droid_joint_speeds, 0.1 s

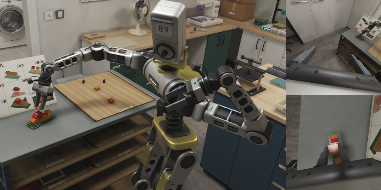R joints 92 46 -107 60 -70 57 -27, 614 -332 106, 30 22 -93, 59 -81 0, 31. L joints 101 132 -35 132 -40 80 -10, 202 344 453, 80 -30 -52, -42 -90 -13, 110. Torso joints 463. Base. Camera 664 1190 985, -34 -81 -47, -93 35 7

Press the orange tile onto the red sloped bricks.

[-0.03, -0.03, 0.00, -0.05, 0.01, -0.02, -0.02, 0.81, 0.00, 0.00, -0.01, 0.00, -0.01, 0.00, -0.01, 0.00, 0.000, 0.000, 0.000, 0.00]
